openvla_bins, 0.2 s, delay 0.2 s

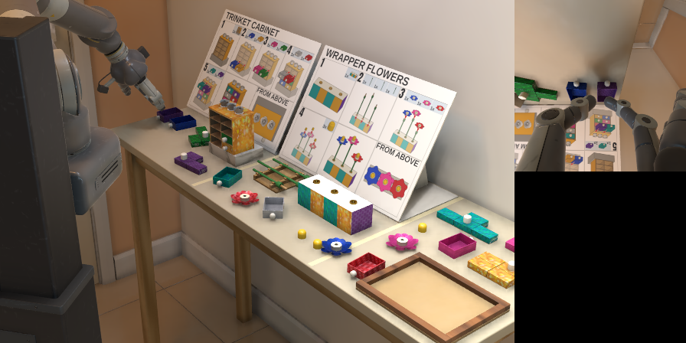R -279 -193 2209, 46 63 63, -52 -38 76, 13, tips 0 -19 175, 30 125 157, 0 17 178, -30 125 157. Base. Camera 1680, -2 -89 -45

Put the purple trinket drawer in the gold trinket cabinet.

126 127 133 130 128 127 22 128 128 128 128 128 128 128 128 128 128 128 128 128 128 128
